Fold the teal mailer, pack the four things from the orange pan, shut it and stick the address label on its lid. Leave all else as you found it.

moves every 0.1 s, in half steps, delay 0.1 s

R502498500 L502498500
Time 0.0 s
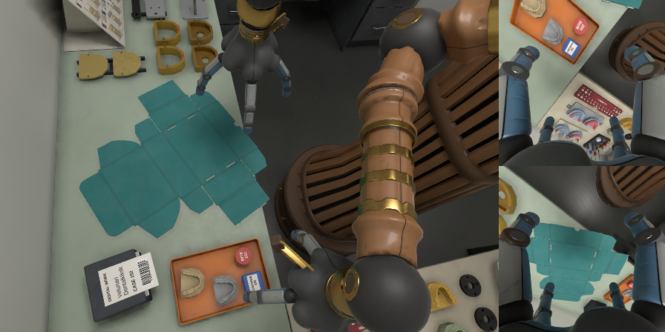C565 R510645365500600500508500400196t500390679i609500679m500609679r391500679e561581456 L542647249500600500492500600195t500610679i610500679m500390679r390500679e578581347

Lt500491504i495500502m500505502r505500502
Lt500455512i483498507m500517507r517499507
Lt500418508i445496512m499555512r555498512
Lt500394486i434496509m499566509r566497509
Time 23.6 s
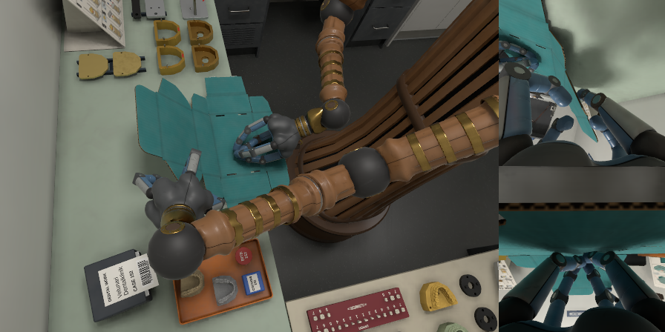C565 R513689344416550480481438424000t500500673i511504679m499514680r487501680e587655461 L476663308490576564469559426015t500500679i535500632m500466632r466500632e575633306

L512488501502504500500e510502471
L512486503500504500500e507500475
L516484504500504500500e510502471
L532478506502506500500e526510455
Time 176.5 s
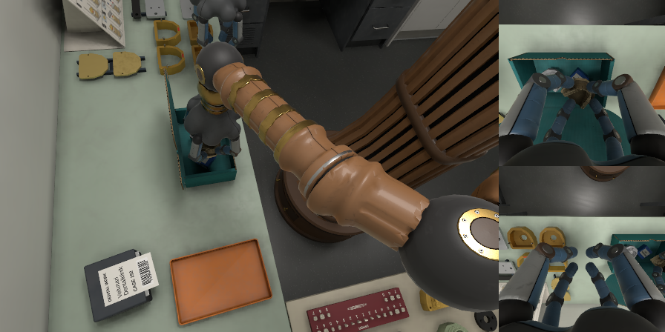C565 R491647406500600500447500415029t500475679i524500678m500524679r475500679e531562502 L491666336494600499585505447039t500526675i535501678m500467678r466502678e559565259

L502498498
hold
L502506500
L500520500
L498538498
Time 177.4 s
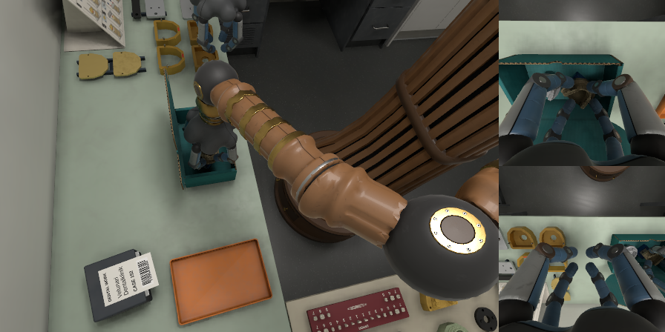C565 R491647406500600500447500415029t500475679i524500678m500524679r475500679e531562502 L490680336495600499585504447040t500526675i535501678m500467679r466502678e559573263

L502522498
L504512498
hold
L502504498
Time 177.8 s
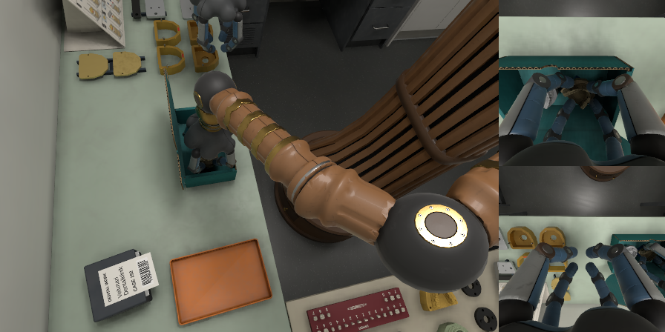C565 R491647406500600500447500415029t500475679i524500678m500524679r475500679e531562502 L490683336494600500585505447040t500526675i535501678m500467679r466502678e559575263

hold
hold
hold
Lt500486492i468499482m500532481r531498482
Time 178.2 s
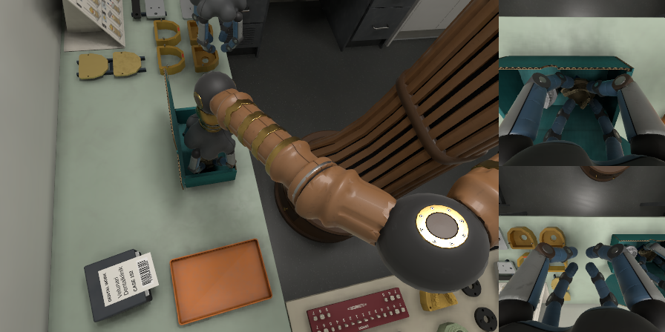C565 R491647406500600500447500415029t500475679i524500678m500524679r475500679e531562502 L489683336494600500585505447040t500526675i535501678m500467679r466502678e559575263

Lt500500499i486499493m500513492r513498493
Lt500516503i505499499m500493499r493498500
Lt500520504i512499501m500486500r487498501
Lt500518504i514498502m501484502r485498502
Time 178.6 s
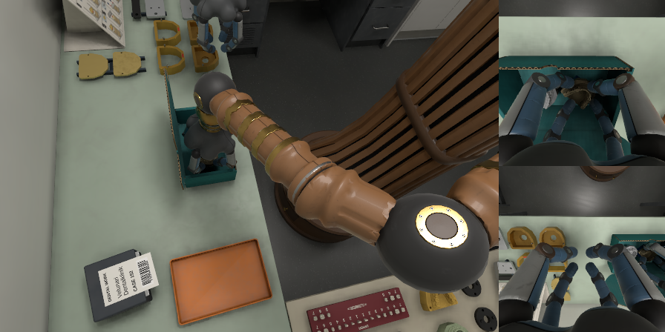C565 R491647406500600500447500415029t500475679i524500678m500524679r475500679e531562502 L490683336495600500585505447051t500536677i536501676m500465677r464501677e559576263

Lt500508501i511499502m500491501r491499501
Lt500502500i503500500
Lt500499500r498501500
Li499500500m500501500
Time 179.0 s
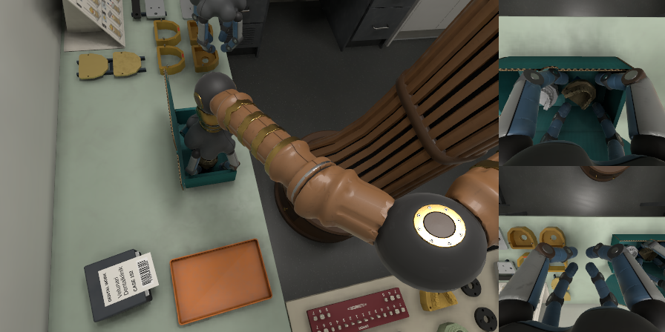C565 R491647406500600500447500415029t500475679i524500678m500524679r475500679e531562502 L490684336494600499585505447074t500547679i547500679m500453679r453500679e559576263

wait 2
L504496498
L504482498
L504462498
L506438501r500500501e497462492
L510422497r501500500
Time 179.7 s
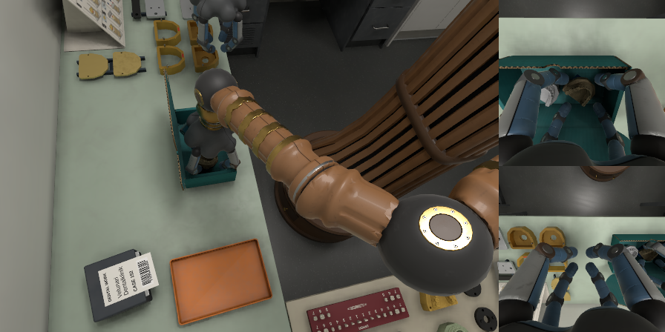C565 R491647406500600500447500415029t500475679i524500678m500524679r475500679e531562502 L490678336494600499585505447074t500547679i547500679m500453679r452500679e559571261

L519428476512500501500
R502496498500502498500 L528448453526500501500
R493486491495514491500 L533474429536500502500e594528400
R482476484492526485500 L532496419542502503500e610550404
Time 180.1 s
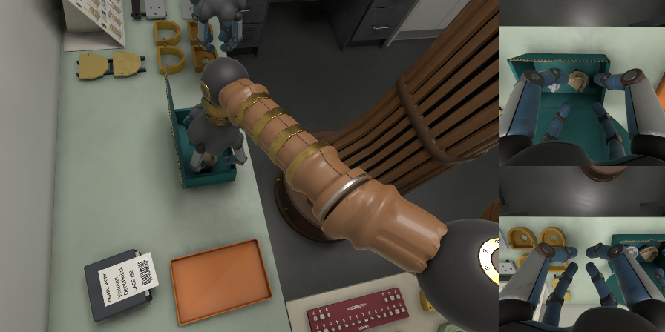C565 R491647406502600499445500416029t500475679i524500678m500524679r475500679e531562501 L494664330493599512584513448073t500547679i547500679m500453679r453500679e572569245

R470468482486536478500 L530508419542502503500e617562417
R464462482483544472500 L529508425540500505500e612568437
R462458483481548470500 L521504444532500504500e585558462
R462458483479548471500 L514502465520500502500e548538484
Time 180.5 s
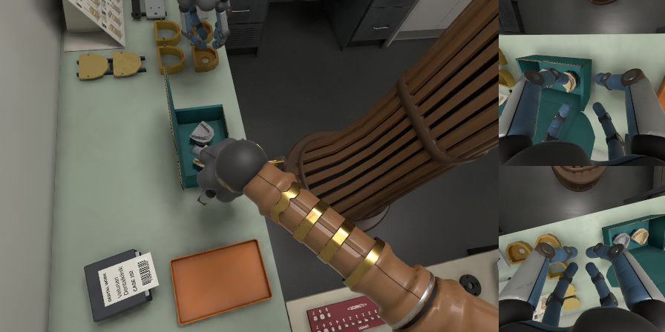C565 R484639401518597486423505436029t500475679i524500678m500524679r475500679e529565498 L500665314489591540583530454073t500547679i547500679m500454679r453500679e596581230

R462458483479548471500 L508500487510500501500e517518496
R462458483481548470500 Le500506502
R464462480481548470500
R465466474479548471500
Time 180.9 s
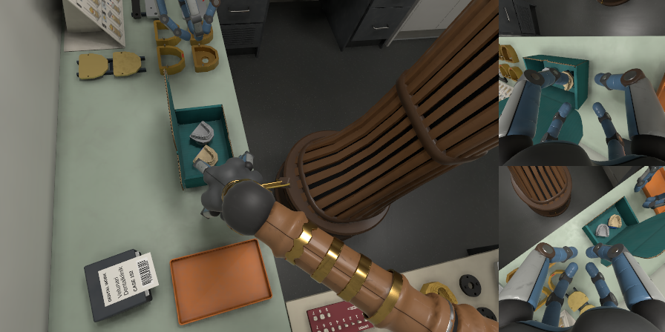C565 R475629396530588463407518467029t500475679i524500678m500524679r475500679e529570496 L501665311489588547583534456073t500547679i547500679m500454679r453500679e599583229

R468470466481548472500e498526486
R471476458481548472500e500530486
R474486447481548472500e502538484
R477498437481548472500e502544482
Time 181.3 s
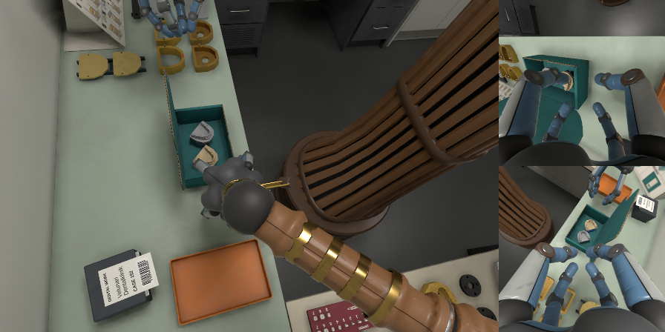C565 R468623387531574440407537498029t500475679i524500678m500524679r475500679e529576494 L501665311489588546583534456073t500547679i547500679m500454679r453500679e599583229

R480506431481546474500e502546480 L502500500
R484510432483540478500
R490506446488530484500
R496504467491520491500
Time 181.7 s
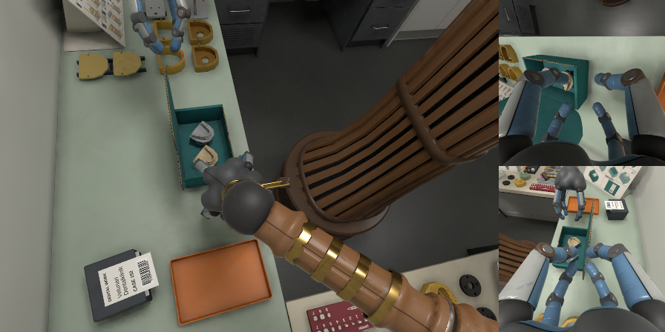C565 R463624372523560424420556520029t500475679i524500678m500524679r475500679e530584490 L501665311489588546583534456073t500547679i547500679m500454679r453500679e599583229

R500500484494510497500
R502500496
hold
hold
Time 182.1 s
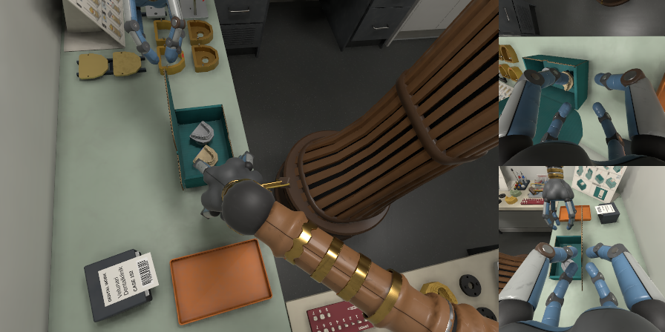C565 R462624369519557420423559524029t500475679i524500678m500524679r475500679e530586491 L501665311489588546583534456073t500547679i547500679m500454679r453500679e599583229

hold
hold
hold
R504498502 L504500502
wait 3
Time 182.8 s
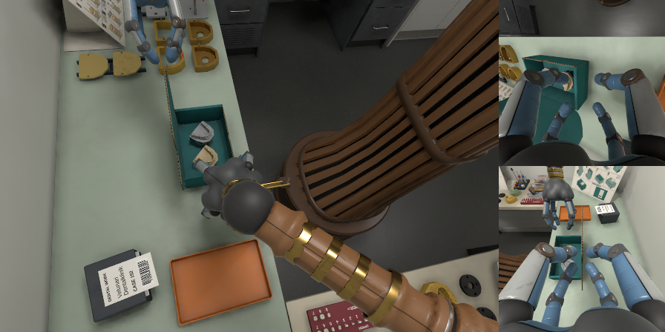C565 R462624369519557420422559524029t500475679i524500678m500524679r475500679e531587491 L501666311489588546583534456073t500547679i547500679m500454679r453500679e600584229

R505508489 L502510504
R507516475 L501524506498502500500
R508524465500500498500 L501536508
R509526461e489508471 L501538508
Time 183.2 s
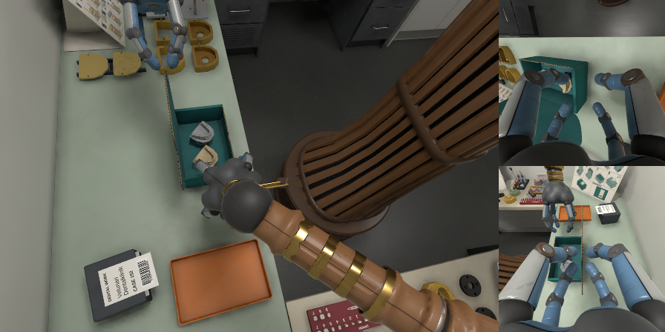C565 R463628364520557420423559523029t500475679i524500678m500524679r475500679e530589488 L501671312490588546583533455073t500547679i547500679m500454679r453500679e598586230

R510520469 L503530506
R509512479 L503522504
L502516504498498500500
L502512504
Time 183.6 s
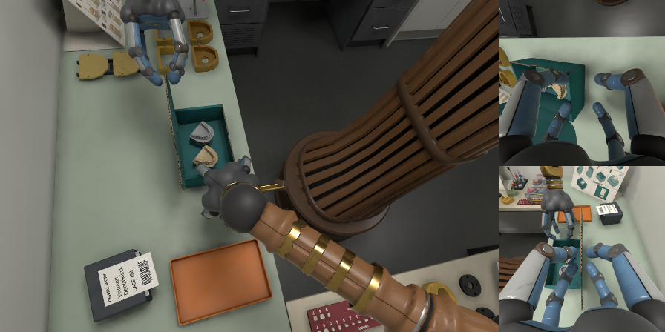C565 R464631358520557420423559524029t500475679i524500678m500524679r475500679e529590485 L501676313489588546583533455074t500547679i547500679m501453678r453500679e598590232

R502498502
L502510502m499500501
hold
L502510504i498501501
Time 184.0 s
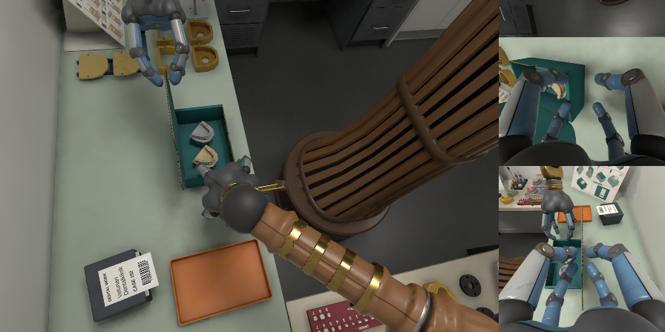C565 R464631359520557420423559524029t500475679i524500678m500524679r475500679e529590485 L501676313489588546583534455074t500547679i548500678m501453678r453500679e598590232

hold
Lm498500501
R500498502
Lm498500501
R500498502 Li497500501
Lm498500501
hold
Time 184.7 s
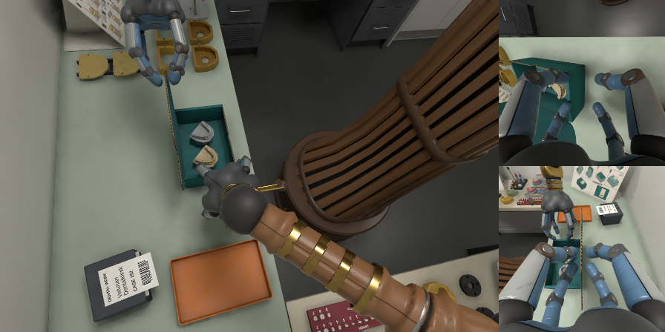C565 R464631359520557420423559524029t500475679i524500678m500524679r475500679e529590484 L501676313489588547583534456074t500547679i547500679m500453679r453500679e598590232

R502500502 Lm498500501
Rt500505500i496500500m500496500r505500500 L502512504496500500500
Li497500500
Rt500505500i496500500m500495500r505500500
Rt500505500i496500500m500495500r506500500
Rt500505500i496500500m500495500r506500500 Lm498499501
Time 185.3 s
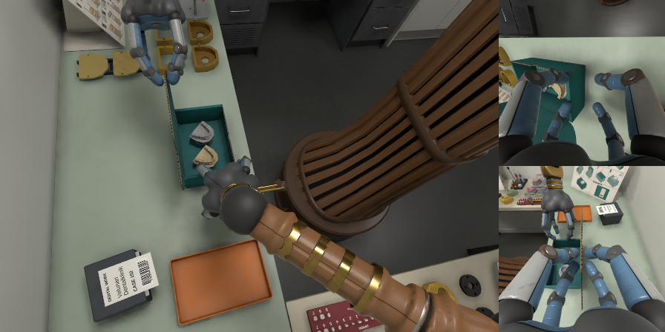C565 R464631359520557420423559524019t500481679i520500679m500520679r480500679e529590485 L501676313489588547583534455073t500547679i547500679m500454679r453500679e598590232

Rt500505500i495500500m500495500r506500500
Rt500505500i495500500m500495500r506500499
Rt500505500i495500500m500495500r506500499 Lm497499501
Rt500501500i495500500m500499500r502500500
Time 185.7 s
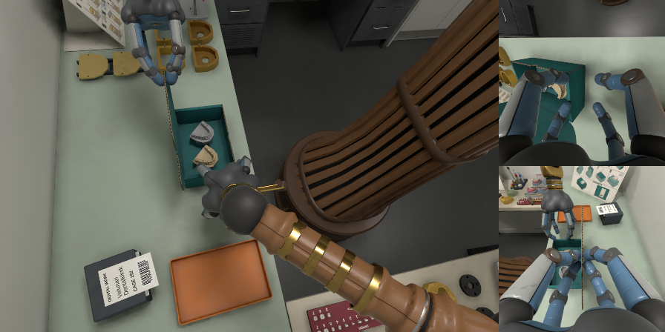C565 R464631359520557420423559524009t500487679i516500679m501515680r486500680e529590485 L501676313489588547583534455073t500547679i547500679m500454679r453500679e598590232

Rt500506496i492500495m499491494r509500494 Li497500499
Rt500516489i478499485m499476484r524500484
Rt500525482i466499473m499465473r536500472
R504498502499500508500t500526481i465499472m499463471r537500470
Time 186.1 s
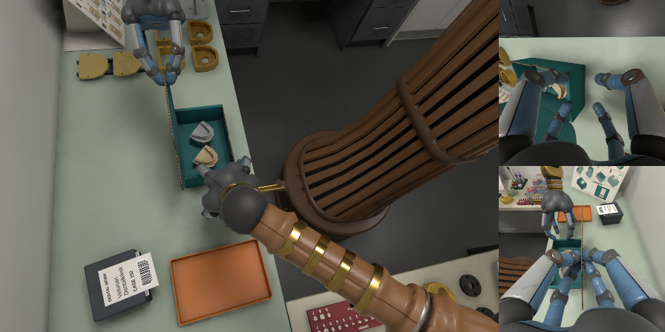C565 R464631359520557420423559524004t500489678i512501678m501512678r489500678e529590484 L501676313489588547583534455073t500547679i547500679m500454679r453500679e599591232

R509498505495500522500t500525482m499464472r536501471
R515502508492498533500 Lm497498501
R517504508489496543500e535530540
R517508508490498549500m499466473 Li496501500
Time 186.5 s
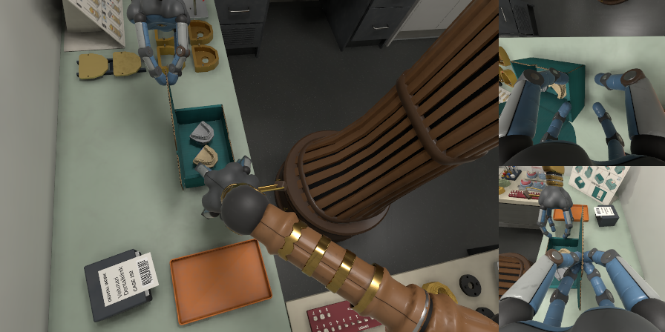C565 R466632359510557418413545520002t500490677i512501677m501511677r490499678e534594492 L501676313489588547583534455074t500547679i547500678m500453679r453500679e599591232

R519512506490498549500
R517518506490496549500i465498473
R515522506490496549500i465497473r536503472 L500510502
R513526506490498549500e554558519
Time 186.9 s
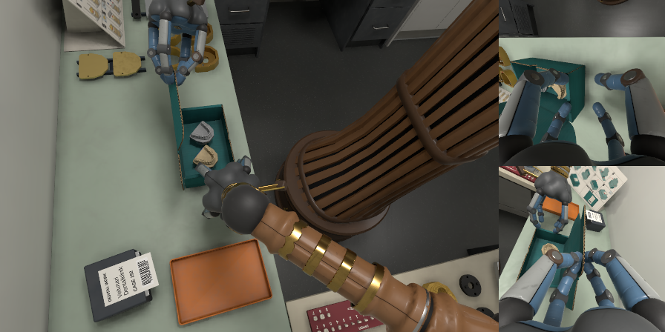C565 R470633360490549414401507516001t500490677i512501677m501510677r490498677e545605500 L501676313489588547583534455074t500547679i547499679m499453679r453500679e598591232

R511528505492498549500
R510530503492498549500m498466474
R508530503492498549500 Lm498499502
R506532503492498549500e562570489 Li496502500
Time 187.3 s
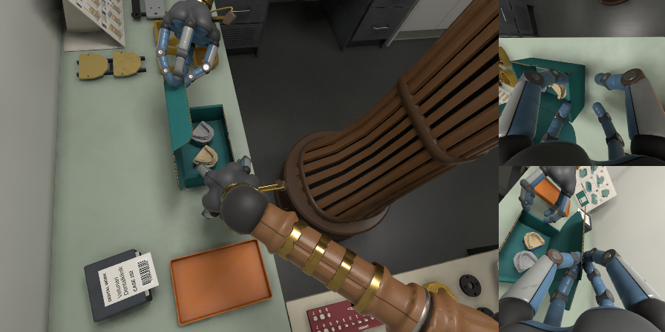C565 R471637360475536410405471515001t500490677i512501677m502510677r490499677e558619501 L501676313489588547583534455074t500547679i547500679m500453679r453500679e598590232

R504532502492500549500i465497472e561570481
R500534502492500547500m497466474r535503472e564572469
R498532502495500546500t500525482i465497473e564574455 Lm498498501
R496532502495500544500e563576443
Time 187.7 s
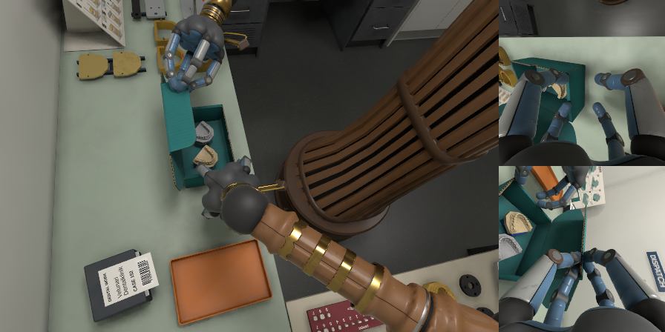C565 R471642360466521408420443517002t500490677i512501677m502511677r490499677e573634495 L501676313489588547583534456073t500547679i547500679m500454679r453500679e598590232

R494532499493500543500e563574431
R494532499495500542500e555566424
R494528499496500534500m495466474
R494524499497502524500
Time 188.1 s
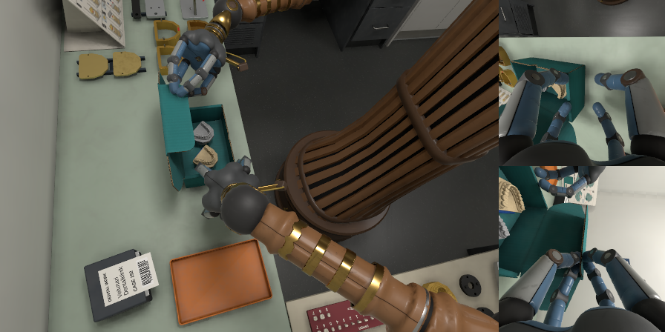C565 R470646360462502408445420522002t500490677i512501677m502511677r490499677e586649479 L501676313489588547583534456074t500547679i547500679m500453679r453500679e598591232

R496518502501502512500
R500510502502500500500
R504500502506500485500t500526481i465496473m494466474r534503473
R508492503508500471500e460458568
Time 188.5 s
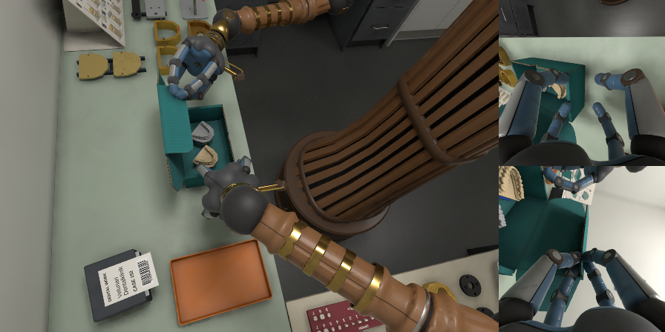C565 R469647360461499408448417523002t500490677i512501677m502511678r490500677e587650478 L501676313489588547583534456074t500547679i547500679m500453679r453500679e598591232

R511486505509498461500e443438586
R515482506509498457500e435422589
R514480504509500455500 Lm498498500
R512480503510500453500
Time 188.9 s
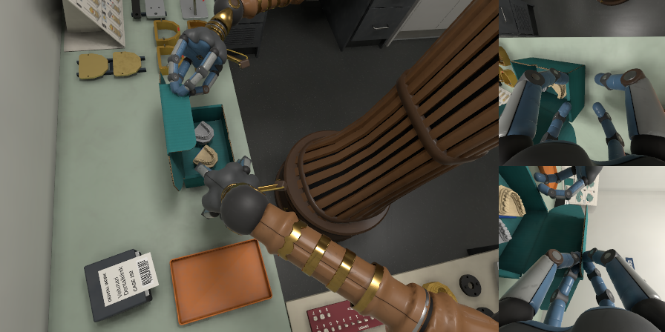C565 R472643361464516408425437519002t500490677i512501677m502511677r490499677e575636495 L501676313489588547583534455073t500547679i547500679m500453679r453500679e598590232

R512480503510500453500
R510478503510500451500t501527480i466496473m493467474 Li496502499m499498501
R510476503510500451500e435424524
R506480503509500461500e448440514
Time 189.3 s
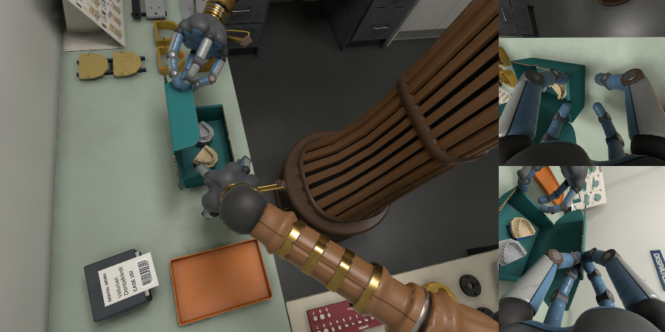C565 R474639361471532410409462516002t500490677i512501677m502511677r490499677e561619504 L501676313490588547583534455074t500547679i547500679m500453678r453500679e598590232

R504488502505500474500e467464504
R504494502e484484500
Li495502500
hold
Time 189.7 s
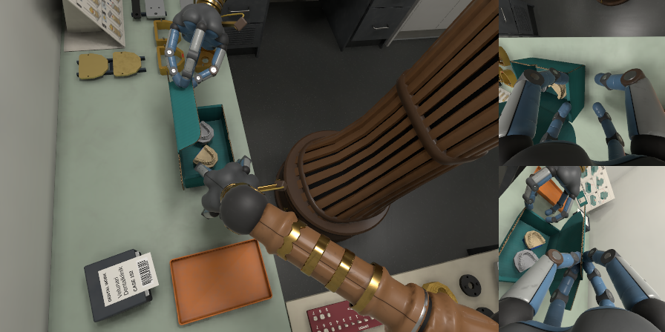C565 R475637361476539411404477516001t500490677i512501677m502511677r490499677e557614505 L501676313489588547583534455074t500547679i547500679m500453678r453500679e598591232

Rt501527479i466495473m493467475
Rt501520487i475497483m496476484r525503483 Lt500496500i495501500m499501501r503500500
Rt500506497i492499496m498493496r508501496 Lt500491500i491500500m500508501r509500500
Rt500499500i501500500m500501500r499500500 Lt500488500i488500500m500511500r512500500
Rt500499500m500501500 Lt500488500i487500500m500513500r512500500
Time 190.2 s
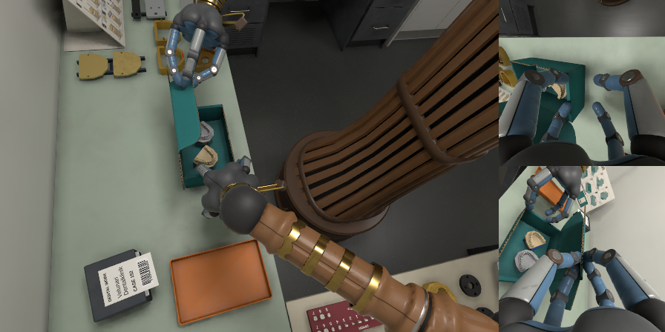C565 R475637361476539411404477515005t500488678i514501678m502512678r489499678e557614505 L501676313490588547583534455061t500538679i546500680m500457679r460500679e598590232

Rt500499499i501500499m499501499r499500499 Lt500488500i485500499m500513500r512500500
Rt500499499i501499499m499501499r499500499 Lt500495500i484500499m500512500r511500500
Rt500494500i505499500m499506500r493501500 Lt500495500i483500499m500506500r506500500
Rt500488500i509499500m498512500r489501500 Li482500498m500506500r504500500
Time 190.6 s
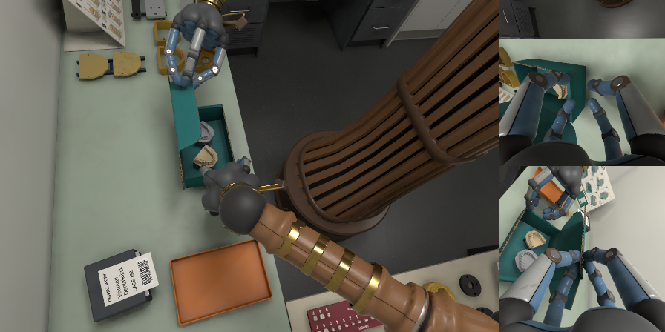C565 R475637361476539411404477515009t500486678i515501678m502514677r487499678e557614505 L502675314491587548583533455037t500528679i543500682m500471679r472500679e598590232

Ri509499501m498512501r490501501 Lt500495498i487500495m500506497r506500497
Rt500495501i506500501m499506501 Lt500488494i475500488m500518491r518500491
Lt500482491i465500483m500525486r525500486
Rm500500501 Lt500485491i468500484m500522487r522500487
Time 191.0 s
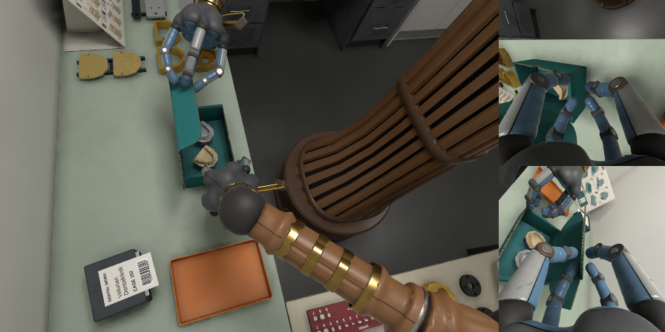C565 R475637362476539411404477515031t500475679i524500678m500525678r476500679e557614505 L501677313491588547583532455013t500517675i528500676m500484674r485500674e597591233

R505494505 Lt500493496i487500494m500512493r511499493
R510488519500500500500 Lt500513506i511500510m499485508r485499508
R512484534500498502500 L506492501m499484508r484500508
R512484548501494508500 L504480498t500510505m499487507r486499507e494486497
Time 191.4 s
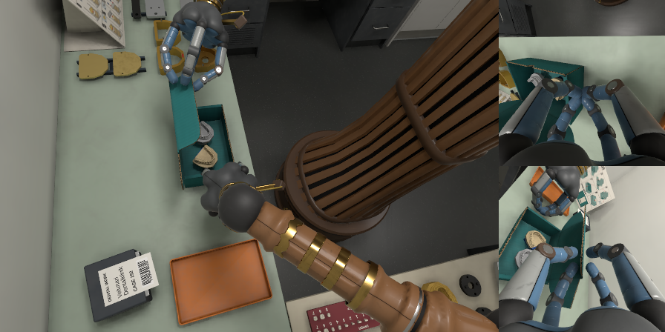C565 R475636364476539411404477515030t500475679i525500678m500525679r476500679e560614508 L501678313490589545583533455015t500519676i518501674m501484675r485500674e598590232

R510488554502488516500 L501466492500502502500e499478492
R502498549504480533500e537542490 L500456482501512512500e514484486
R499510542507472545500e533554476 L499452472501522522500e530494481
R497514538508468549500 L499454462504532533500e543504479
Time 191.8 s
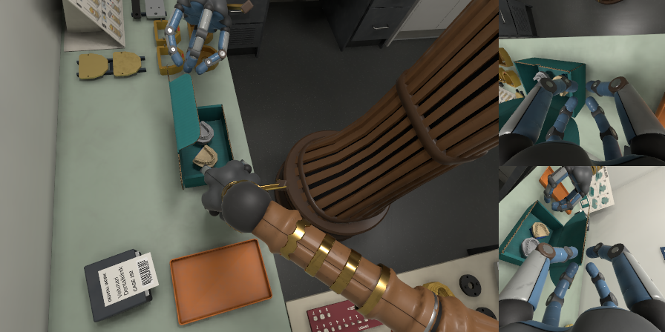C565 R477634375480537409409459504030t500475679i525500678m500525679r476500679e568620509 L501670311487588546578538450030t500525679i524500678m500475679r475500679e602586228

R496514538508466551500 L497458455503540539500
R495514540508466551500 L495458455503542543500
R495514540508468551500 L493460457503542543500
R495514540508468551500e493500491 L491462461505542543500
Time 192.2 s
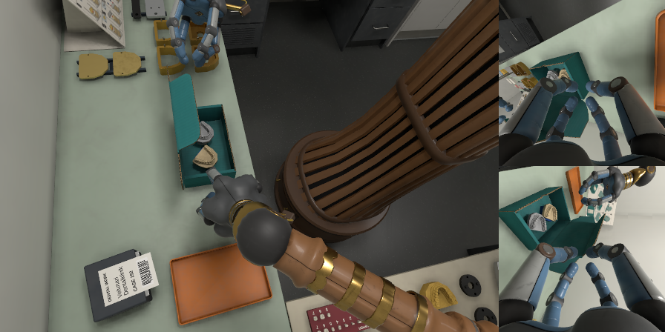C565 R476638384488536407434427480030t500475679i525500678m500525679r476500679e570624507 L499660301476581553545558432030t500525679i524500678m500475679r475500679e614590224

R495514540508468551500e487494492 L486464464505542543500
R492514535508466551500e481494492 L479470473503542545500
R489512527508466551500e473492489 L470476484503542545500
R484512514508468551500e465486486 L461480493503544543500
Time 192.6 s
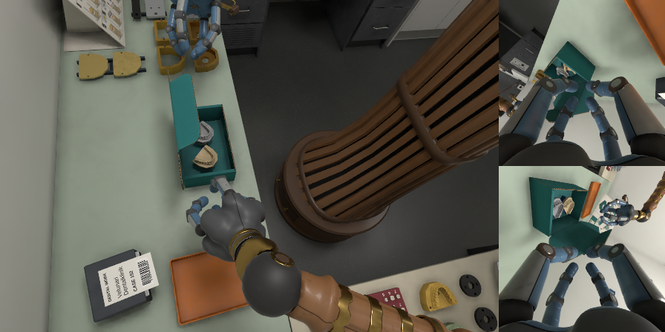C565 R474641392497538408474410464030t500475679i525500678m500525679r476500679e568624505 L495652294470570564500567426030t500525679i524500678m500475679r475500679e618598227

R479512506508468551500 L454484501503542543500
R474510497510468554500 L451488504503542545500
R473508491510468554500 L453488506503540543500e441520539
R473508487508470551500 L463488506502530534500e446506530
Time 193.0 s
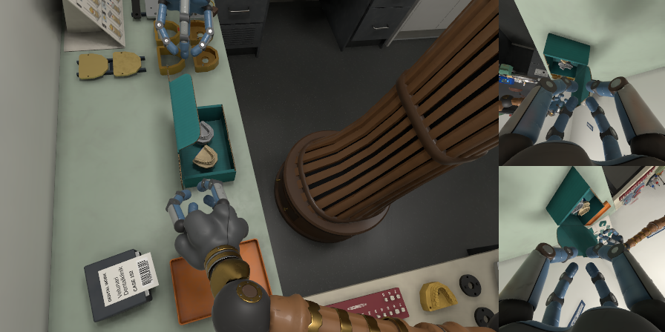C565 R469644392504544410521412458030t500475679i525500678m500525679r476500679e559620501 L484649295472559576455562435030t500525679i524500678m500475679r475500679e607604234

R473508487508470551500 L475492503501520524500
R475508487508468551500e456476477 L490494503501510512500
R475506487508470549500e460476477
R481506492507478541500e470484480
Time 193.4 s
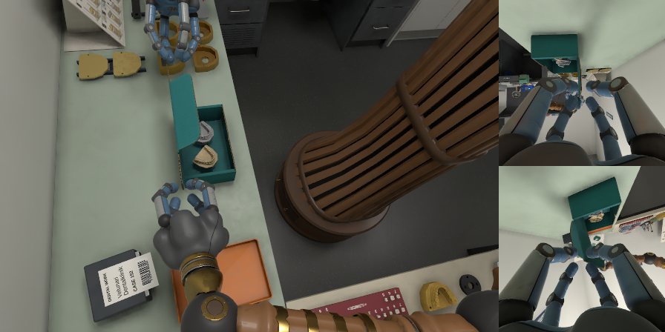C565 R463646389507551414563431464030t500475679i525500678m500525679r476500679e551616496 L479647295474554580438554443030t500525679i524500678m500475679r475500679e602605237

R489504495505484527500
R496500498502492514500
hold
hold
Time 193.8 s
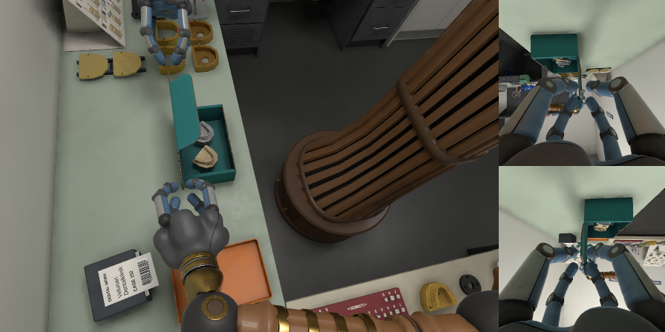C565 R460647388507554416578445470030t500475679i525500678m500525679r476500679e549614495 L479647295474554580438554443030t500525679i524500678m500475679r475500679e603605237

R502500500
R502500498 L502500502
R505508489 L501506512
R507516477500500502500 L497514524500500502500
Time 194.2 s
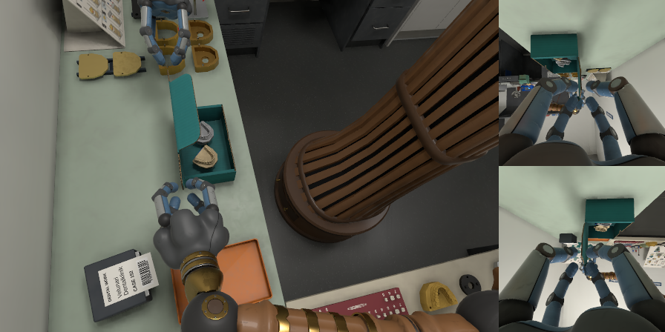C565 R460647388506554416577445470030t500475679i525500678m500525679r476500679e549615494 L479648296474554580438554443030t500525679i524500678m500475679r475500679e602605237

R508522467498498504500 L496522536500498504500
R506524463 L495524540
R506520468500500502500 L496520534500498502500
R507512479500500502500e491500487 L497512522e491504509
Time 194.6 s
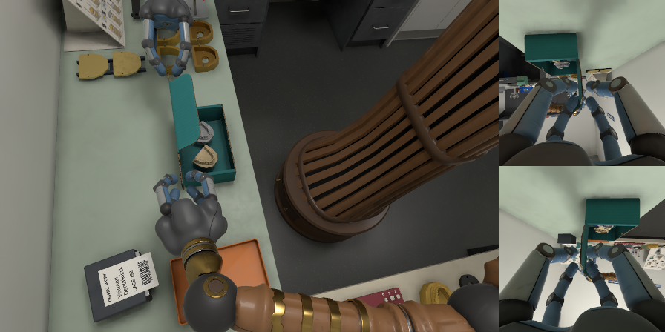C565 R461653380506554416579445471030t500475679i525500678m500525679r476500679e549618489 L478652303473554580438553443030t500525679i524500678m500475679r475500679e602609241

R505504491500500502500 L501506510
L504500502500498500500
hold
hold
